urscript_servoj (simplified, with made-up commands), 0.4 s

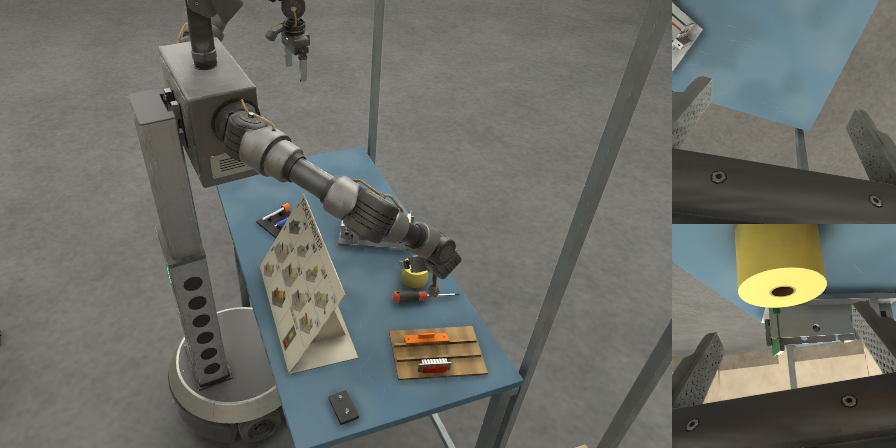R joints 73 64 -115 71 -22 46 33, 503 -453 955, 19 71 -68, -98 20 -7, 104. L joints 136 24 -96 130 -71 40 -160, 361 140 1333, 0 0 -100, 0 100 0, 110. Torso joints 896. Base. Camera -248 -1452 2124, 33 69 -64, 91 -42 0
right: servoj([1.2755, 1.1227, -2.0128, 1.2422, -0.3849, 0.8045, 0.5735])
right: rq_move(13)
left: servoj([2.3726, 0.4263, -1.6704, 2.2607, -1.2463, 0.7048, -2.7938])
left: rq_move(0)
set_torso([0.896])
set_base([0.000, 0.000, 0.0000])

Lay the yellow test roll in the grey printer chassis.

right: servoj([1.2236, 1.0925, -2.0031, 1.1123, -0.3731, 0.9482, 0.5943])
left: servoj([2.3721, 0.4268, -1.6712, 2.2605, -1.2466, 0.7048, -2.7950])
